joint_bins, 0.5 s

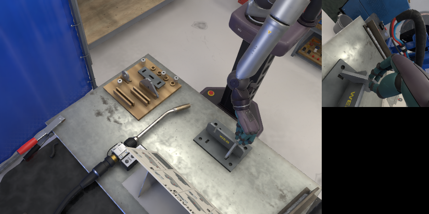R joints -37 52 -19 108 -66 -41 10, 499 264 127, 34 1 -94, 6 100 4, 4, tips 15 36 124, 24 54 126, 6 55 125, -10 42 56, -22 42 51. Torso joints 805. Base. Camera 1092 375 1072, -42 -37 -83, -70 71 3

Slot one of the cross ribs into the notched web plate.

127 133 128 127 136 128 121 0 128 128 128 128 128 128 128 128 128 128 128 128 128 128 128 128 128 128 128
